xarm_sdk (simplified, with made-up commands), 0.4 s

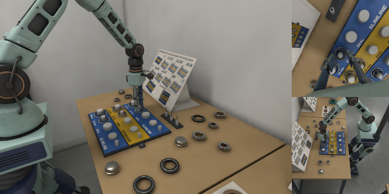R 500 161 33, 0 0 -100, -71 -70 0, 44. Base. Camera 188 -591 435, 39 83 -40, 89 -45 -6
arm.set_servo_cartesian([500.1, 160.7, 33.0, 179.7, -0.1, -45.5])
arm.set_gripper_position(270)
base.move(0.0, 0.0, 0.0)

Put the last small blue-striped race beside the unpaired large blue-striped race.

arm.set_servo_cartesian([499.9, 160.9, 25.8, 179.7, -0.1, -45.5])
arm.set_gripper_position(210)
base.move(0.1, 0.0, 0.0)
